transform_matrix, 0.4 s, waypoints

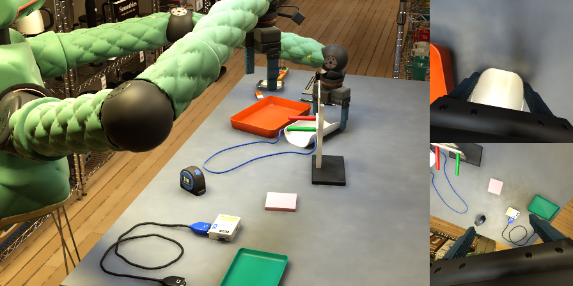R 584 -415 360, 0 0 -100, 0 -100 0, 110. L 1009 -27 22, 0 0 -100, 44 -90 0, 89. Camera -22 -1717 871, 32 85 -43, 93 -36 -2
right matrix: 1.000 -0.004 -0.001 0.584 -0.004 -1.000 0.002 -0.415 -0.001 -0.002 -1.000 0.360; gripper: 0.110
left matrix: 0.897 0.442 -0.002 1.009 0.442 -0.897 -0.001 -0.027 -0.002 0.000 -1.000 0.022; gripper: 0.089

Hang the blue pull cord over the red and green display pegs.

right matrix: 0.991 -0.135 0.000 0.581 -0.135 -0.991 0.001 -0.376 0.000 -0.001 -1.000 0.313; gripper: 0.092
left matrix: 0.897 0.442 -0.003 1.009 0.442 -0.897 -0.001 -0.026 -0.004 0.000 -1.000 0.041; gripper: 0.110
